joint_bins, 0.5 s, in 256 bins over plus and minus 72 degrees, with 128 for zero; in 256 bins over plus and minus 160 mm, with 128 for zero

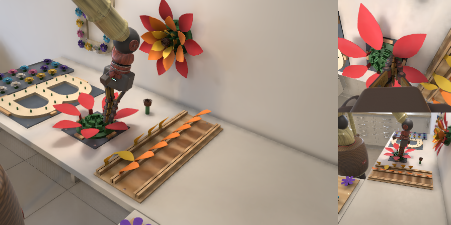R joints -6 16 40 81 9 53 -26, 564 91 49, -19 11 -98, 42 -89 -18, 0. Torso joints 220. Base. Camera 53 -737 647, 59 62 -51, 74 -66 6

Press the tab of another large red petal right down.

127 127 126 127 126 133 125 0 128 128 128 128
